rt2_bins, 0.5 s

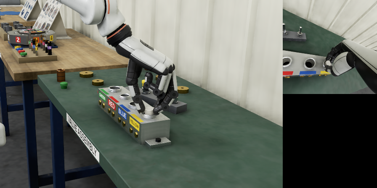R 343 -588 937, 1 0 -100, 69 -73 1, 19, tips 22 44 177, 34 85 178, 9 84 177, -14 61 80, -31 60 72. Base. Camera -371 -1202 1275, 71 64 -31, 68 -73 3

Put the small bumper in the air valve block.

0 128 128 127 128 128 128 198 128 119 128 128 134 128 128 135 129 128 128 129 128 128 128 128 128 128
